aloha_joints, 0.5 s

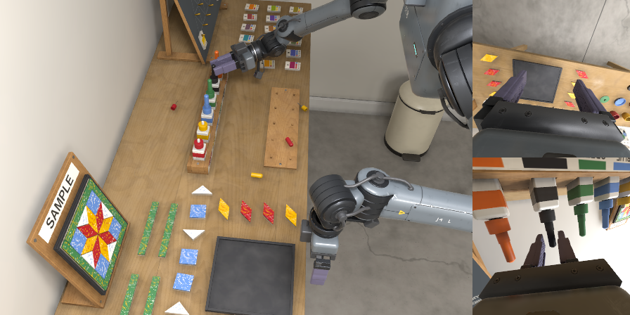R joints 8 36 -13 47 -26 39 18, 547 -437 130, 88 43 -21, -44 90 0, 28. L joints -36 7 -1 136 28 -100 -23, 220 290 209, 0 0 -100, 0 100 0, 94. Torso joints 696. Base. Camera 335 842 1119, 7 -67 -74, -99 -11 0
[-0.633, 0.120, -0.020, 2.369, 0.492, -1.752, -0.398, 1.00, 0.135, 0.628, -0.224, 0.814, -0.452, 0.689, 0.308, 0.30, 0.696, 0.000, 0.000, 0.000]

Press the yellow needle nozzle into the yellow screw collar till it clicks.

[-0.634, 0.120, -0.018, 2.369, 0.492, -1.751, -0.400, 1.00, -0.246, 0.732, -0.024, 1.341, -0.466, 0.246, 0.457, 0.30, 0.696, 0.000, 0.000, 0.000]
